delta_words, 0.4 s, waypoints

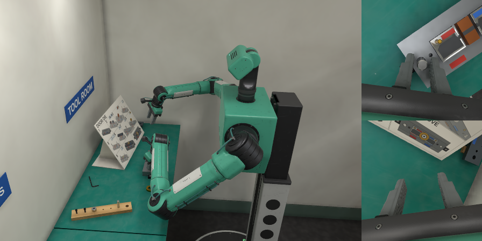R -165 918 1756, -31 93 19, -44 -32 84, 48. L -133 1015 1398, -25 93 27, 73 0 68, 24. Base. Camera 1071, 1 46 89, 100 -3 0

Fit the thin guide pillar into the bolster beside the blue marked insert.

R right 0 L left 1 up 26 near 2 ccw 1 close 1 B500500500
